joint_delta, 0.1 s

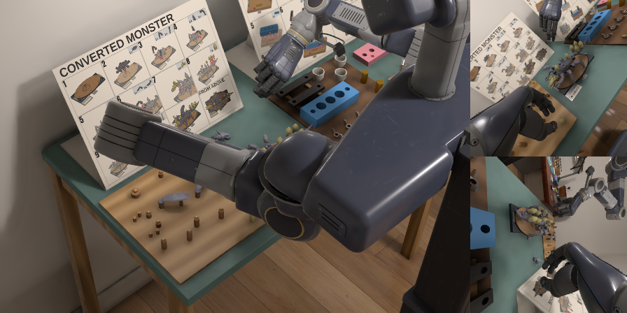R joints 39 61 -70 43 112 -85 -146, 580 -193 98, 44 44 -78, -61 79 10, 12, tips 15 33 124, 24 61 125, 6 60 125, -10 40 66, -21 40 59. L joints 20 88 -135 123 18 -64 116, 344 49 80, 0 0 -100, -94 34 0, 16, tips 15 -31 125, 24 -62 126, 6 -62 125, -10 -40 66, -21 -39 60. Torso joints 648. Base. Camera -402 787 1345, 50 -46 -73, -66 -75 1

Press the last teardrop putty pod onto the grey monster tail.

R500500500500500500500499t500500500i500500500m500500500r500500500l500500500 L499483492489486499502501t500501499i500500500m500499500r500500500l500500500
